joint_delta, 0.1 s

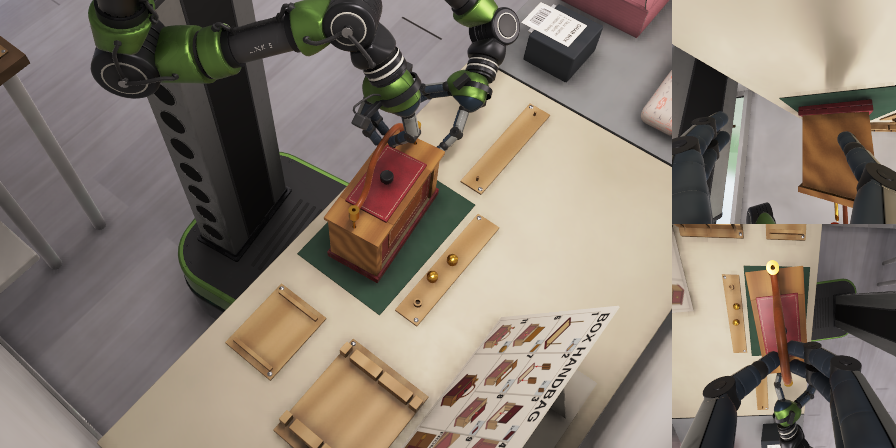R joints -28 -16 127 -19 -78 -151, 375 -99 1065, -4 -1 -100, -100 4 4, 6, tips 0 -12 145, 12 11 146, -12 12 146. L joints 15 7 41 72 -78 116, 343 100 842, -45 -73 -51, 83 -55 5, 120, tips 0 69 145, 12 -68 147, -12 -68 147. Torso joints 836. Base. Camera 725 -740 2039, -30 41 -86, 85 53 -4

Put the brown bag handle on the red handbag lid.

R504498498504504504494t500508497i500491496m500493497 L500500500500500500501t500500500i500500500m500500500 B500500500
